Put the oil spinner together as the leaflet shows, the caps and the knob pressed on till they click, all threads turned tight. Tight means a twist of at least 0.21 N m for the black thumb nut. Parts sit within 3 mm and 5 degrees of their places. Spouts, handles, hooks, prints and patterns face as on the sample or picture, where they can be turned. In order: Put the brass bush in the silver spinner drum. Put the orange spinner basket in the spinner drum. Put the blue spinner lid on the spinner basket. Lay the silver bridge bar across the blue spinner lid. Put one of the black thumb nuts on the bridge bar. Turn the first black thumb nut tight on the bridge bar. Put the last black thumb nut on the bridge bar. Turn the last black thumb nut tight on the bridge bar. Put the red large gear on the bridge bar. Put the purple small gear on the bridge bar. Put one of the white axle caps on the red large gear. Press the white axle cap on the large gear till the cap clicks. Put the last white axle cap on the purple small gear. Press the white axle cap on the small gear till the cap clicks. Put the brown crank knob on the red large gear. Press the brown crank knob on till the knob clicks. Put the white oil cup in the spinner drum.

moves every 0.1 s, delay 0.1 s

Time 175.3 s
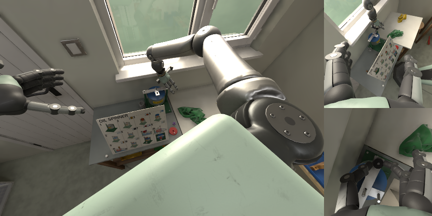C557 R510654404524595521576495435026t500477644i523583643m500521646r477587641e546549353 L428564303553559561565518426126t500576645i523426647m500426647r477426647e363559201

R504500498499447501500t500499500i500509495m500502500r500507495e544502496
R503500499499447501500i500513492r500508494e540500494
R503501500499447500500i500513491r500508494
R503502501500451500500i500509493r500509493
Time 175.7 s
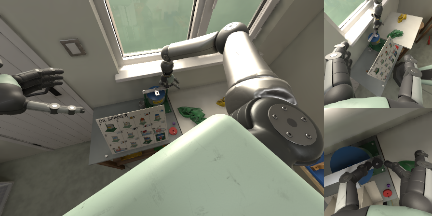C557 R511655404502596528600496507030t500476644i523590639m500523646r477591638e565547352 L428563303553559561565518426126t500576645i523426647m500426647r477426647e362559202

R502501501500471501500i500507494r500508494
Ri500505496r500506495
R500499499500499500500
Ri500502498
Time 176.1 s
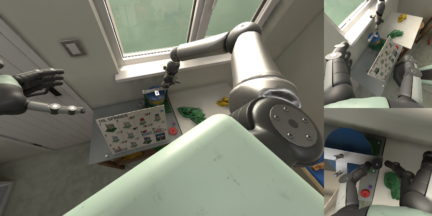C557 R511656404489596526586496551031t500475644i523600631m500523646r477601631e572547350 L428564303553559561565518426126t500576645i523426647m500426647r477426647e362559202

R500499498500501500500t500501500i500501499m500499500r500502498
R501499498500503500500t500504500m500496500
R501500498500506500500i500501499
R500500498500510500500t500504500m500496500e494506502
